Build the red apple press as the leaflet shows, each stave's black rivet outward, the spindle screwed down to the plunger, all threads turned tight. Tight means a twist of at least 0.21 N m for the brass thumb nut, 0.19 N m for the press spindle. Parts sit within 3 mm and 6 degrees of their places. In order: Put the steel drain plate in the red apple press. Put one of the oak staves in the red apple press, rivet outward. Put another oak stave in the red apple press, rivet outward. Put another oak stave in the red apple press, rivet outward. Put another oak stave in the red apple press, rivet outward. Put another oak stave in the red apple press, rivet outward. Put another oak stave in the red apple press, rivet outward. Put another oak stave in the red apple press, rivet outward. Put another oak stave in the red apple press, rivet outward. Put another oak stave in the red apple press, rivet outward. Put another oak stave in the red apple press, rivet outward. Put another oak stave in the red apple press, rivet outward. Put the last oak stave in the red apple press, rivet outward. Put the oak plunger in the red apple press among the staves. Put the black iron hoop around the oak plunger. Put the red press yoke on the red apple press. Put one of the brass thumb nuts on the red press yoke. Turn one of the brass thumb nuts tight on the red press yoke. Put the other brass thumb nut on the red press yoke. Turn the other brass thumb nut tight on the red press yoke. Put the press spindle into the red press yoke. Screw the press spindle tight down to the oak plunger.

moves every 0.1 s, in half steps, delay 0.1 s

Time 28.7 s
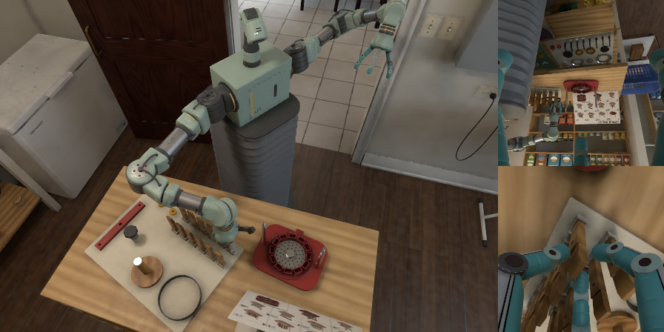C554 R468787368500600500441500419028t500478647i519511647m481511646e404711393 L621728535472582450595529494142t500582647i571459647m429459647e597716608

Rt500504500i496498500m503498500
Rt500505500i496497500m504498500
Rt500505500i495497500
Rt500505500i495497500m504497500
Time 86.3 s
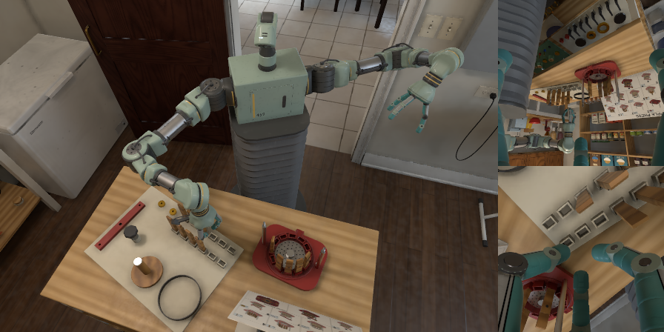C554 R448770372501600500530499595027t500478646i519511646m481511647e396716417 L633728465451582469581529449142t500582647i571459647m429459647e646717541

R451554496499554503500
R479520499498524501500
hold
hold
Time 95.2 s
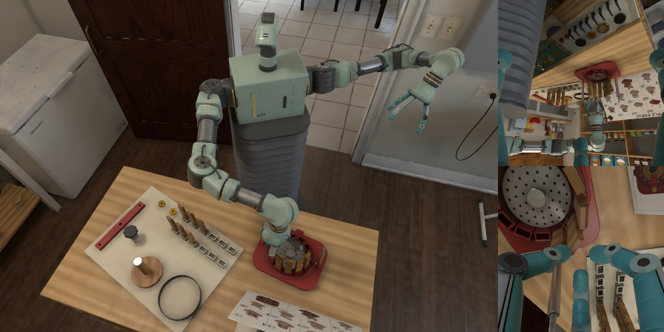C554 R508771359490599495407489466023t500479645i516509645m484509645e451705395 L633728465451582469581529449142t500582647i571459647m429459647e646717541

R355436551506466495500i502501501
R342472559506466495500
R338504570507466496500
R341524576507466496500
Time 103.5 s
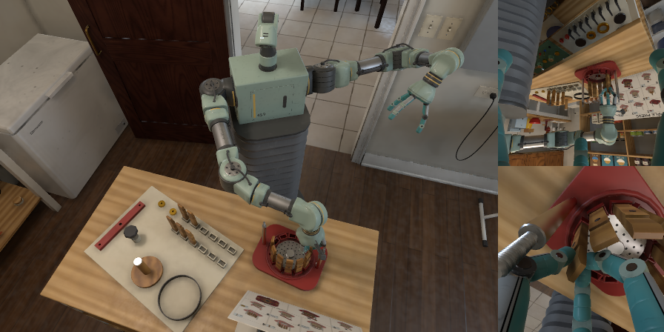C554 R542783361509600498403509520005t500485647i506506644m493506644e476719398 L633728465451582469581529449142t500582647i571459647m429459647e646717541

hold
Rt500512494i492493494m507494495
hold
Rt500514493i491492493m509493494
Rt500511495i492493494m507494495
Rt500504498i497498498m502498498
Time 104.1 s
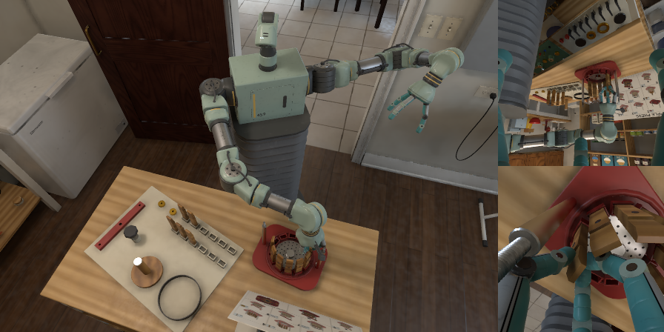C554 R542785361509600498403509521005t500485647i506506644m494506644e476720398 L633728465451582469581529449142t500582647i571459647m429459647e646717541

Rt500499500i501500500m499500500
Rt500498500i502501500m498501500
Rt500497500i503501500m497501500
Rt500496500i504502500m496502500
Rt500492500i512505502m490505502
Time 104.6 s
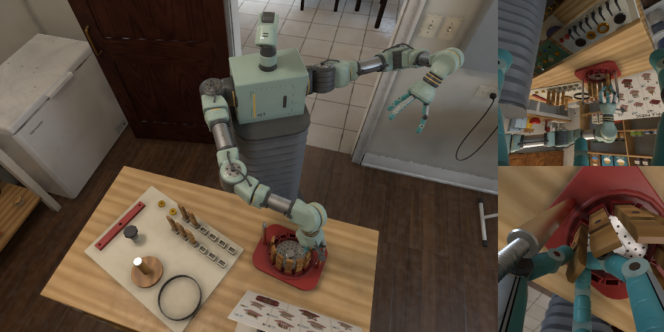C554 R542785361509600498403509521011t500482647i508507644m491507644e476721398 L633728465451582469581529449142t500582647i571459647m429459647e646717541

Rt500494500m490504503
Rt500497500i509503502
Ri505501501m495501501
R496490502t500502499i501499500m499499500
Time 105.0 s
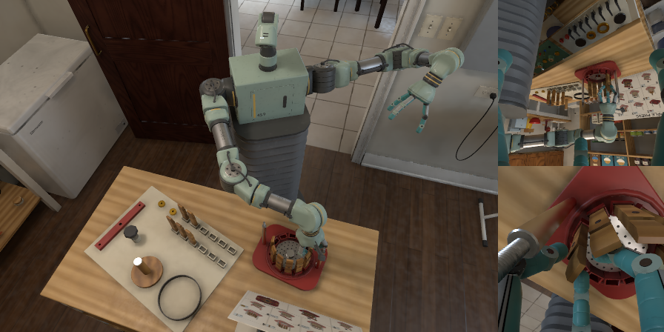C554 R542785361509600498403509521029t500476647i519512646m482511646e476721398 L633728465451582469581529449142t500582647i571459647m429459647e646717541

R496458502500498500500i500499500m500499500
R492416502500494500500
R473374505498480501500t500501500e478428491
R445354507496468502500e452412489
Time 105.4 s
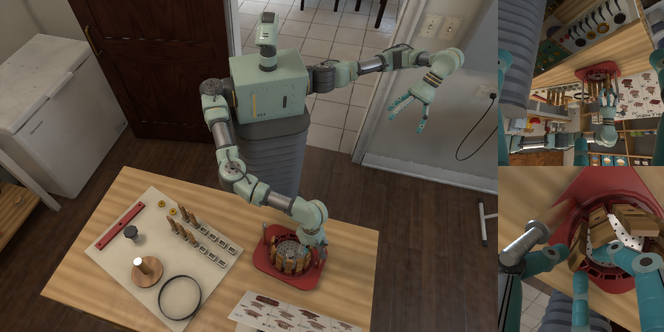C554 R542778361509600499402509519028t500477646i519511646m481511646e476718398 L633728465451582469581529449142t500582647i571459647m429459647e646717541

R403366511497460504500
R366394514497456504500
R335432518500454504500
R319462519500452504500
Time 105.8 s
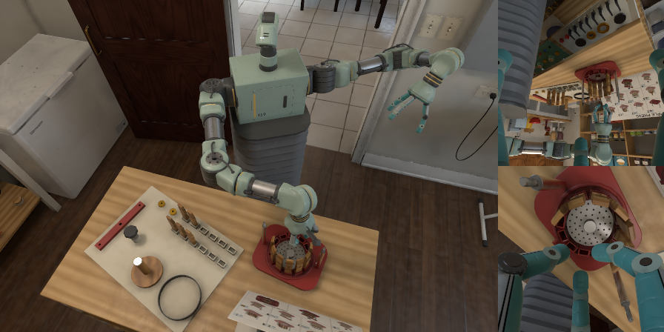C554 R528759362507600498400507498028t500478646i519511646m481510646e463705396 L633728465451582469581529449142t500582647i571459647m429459647e646717541

R312484523500452504500
R311500526500452504500
R312510532500452504500
R313520534500452504500
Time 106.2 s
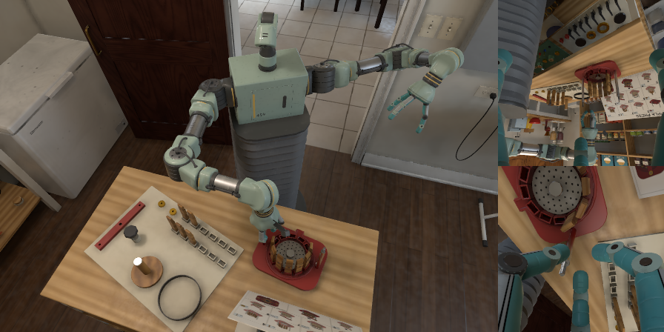C554 R500756365506600499404505473028t500478646i519511646m481510646e437700398 L633728465451582469581529449142t500582647i571459647m429459647e646717541

R316528535500454504500
R318538534500454504500
R320546535500454504500
R322554534500452504500
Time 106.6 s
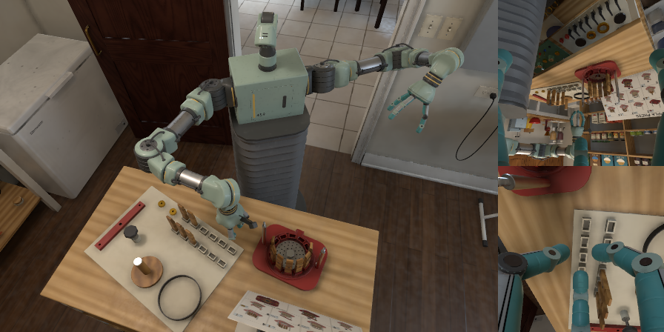C554 R471761370504600499414503450028t500478646i519511646m481510646e412700407 L633728465451582469581529449142t500582647i571459647m429459647e646717541

R324562533500452504500
R328568533500452504500
R336574531500454504500
R351574528502460504500
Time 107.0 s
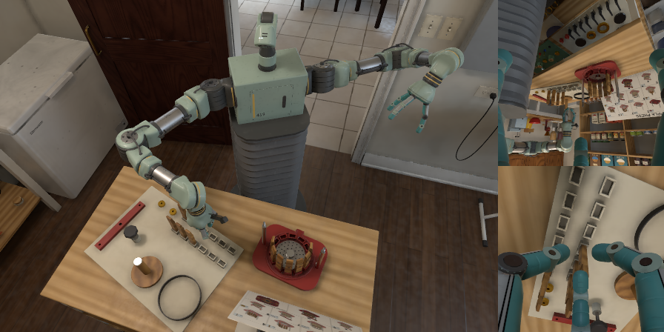C554 R444771374502600500429501429028t500478646i519511646m481510646e393704420 L633728465451582469581529449142t500582647i571459647m429459647e646717541

R395556522502470504500
R439532513
hold
hold
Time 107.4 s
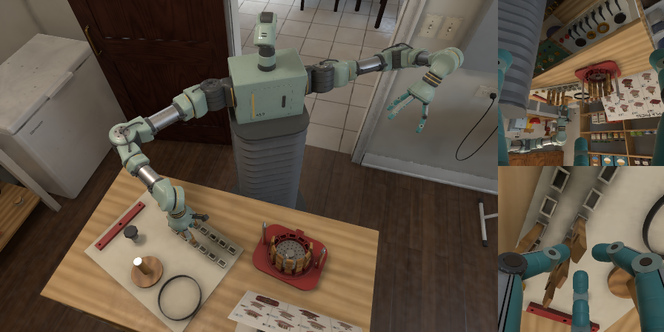C554 R428779377500600500441501419028t500478646i519511646m481510646e383708430 L632728465451582469581529449142t500582647i571459647m429459647e646717541

hold
hold
R499512503
R498528501
